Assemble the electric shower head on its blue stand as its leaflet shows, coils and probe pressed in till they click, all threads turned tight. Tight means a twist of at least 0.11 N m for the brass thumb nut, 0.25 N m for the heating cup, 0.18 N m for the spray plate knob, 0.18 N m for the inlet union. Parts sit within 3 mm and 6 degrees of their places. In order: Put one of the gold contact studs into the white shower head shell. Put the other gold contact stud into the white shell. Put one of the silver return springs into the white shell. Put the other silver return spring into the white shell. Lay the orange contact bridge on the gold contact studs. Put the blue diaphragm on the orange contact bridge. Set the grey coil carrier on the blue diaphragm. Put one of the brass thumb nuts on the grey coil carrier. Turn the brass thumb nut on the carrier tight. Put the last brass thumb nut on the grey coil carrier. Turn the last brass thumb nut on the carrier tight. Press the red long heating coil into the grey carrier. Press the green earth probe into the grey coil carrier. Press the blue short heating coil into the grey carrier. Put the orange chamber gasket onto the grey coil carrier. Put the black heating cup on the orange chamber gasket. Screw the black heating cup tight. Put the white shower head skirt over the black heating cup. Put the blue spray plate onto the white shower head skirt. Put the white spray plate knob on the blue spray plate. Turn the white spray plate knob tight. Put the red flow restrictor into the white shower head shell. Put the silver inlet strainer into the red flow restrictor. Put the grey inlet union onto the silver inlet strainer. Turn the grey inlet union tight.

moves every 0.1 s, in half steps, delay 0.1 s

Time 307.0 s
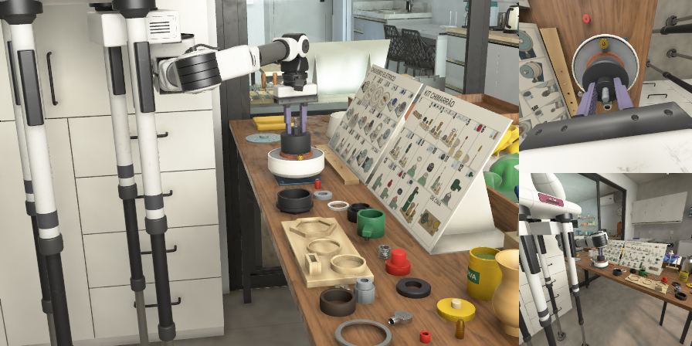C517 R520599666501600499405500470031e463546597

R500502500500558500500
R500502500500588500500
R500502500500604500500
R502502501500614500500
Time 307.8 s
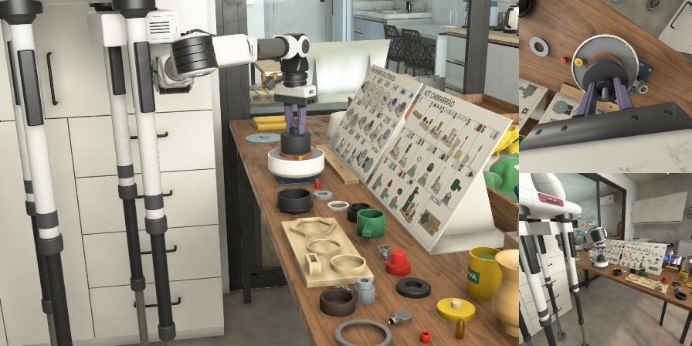C517 R520599666500600499443501582031e460535599

R501502498500616500500
R501502498500616500500e495470509
R503502499500618500500e502500501
R503502499500618500500
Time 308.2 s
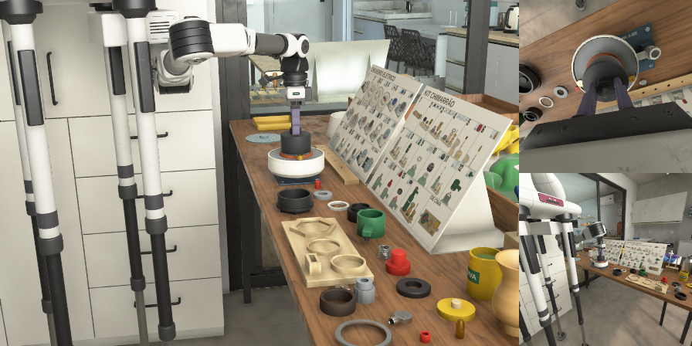C517 R520599666501600499520501598031e459530600

R501502498500616500500e502504501
R501502498500616500500e501506498
R501502498500616500500e501506498
R501502498500618500500e503510499
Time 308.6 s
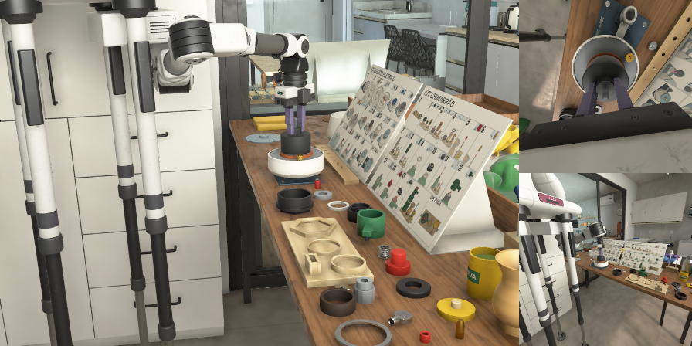C517 R520599666501600499590500543031e460530600

R501502498500614500500
R501502498500598500500e497488503
R501502498500576500510
R501502498500546500505
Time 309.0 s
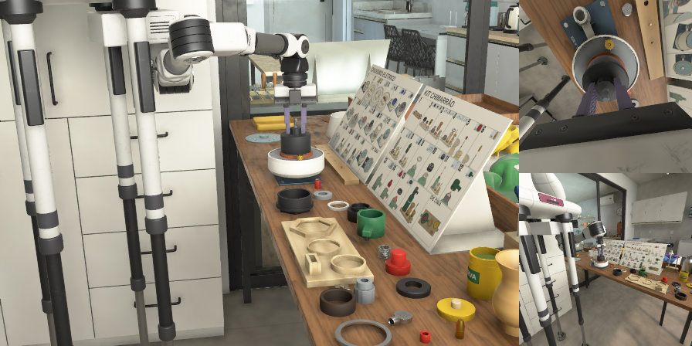C517 R520599666501600499597499476031e459528600

hold
hold
hold
hold
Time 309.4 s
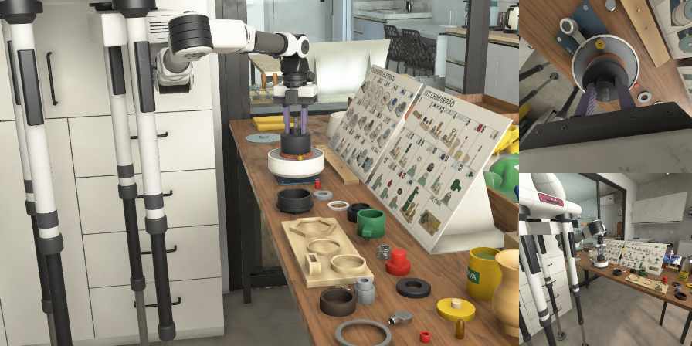C517 R520599666501600499595499468036e459527601

hold
hold
R500500500500476500500
R500500500500448500500
R500500500500418500500
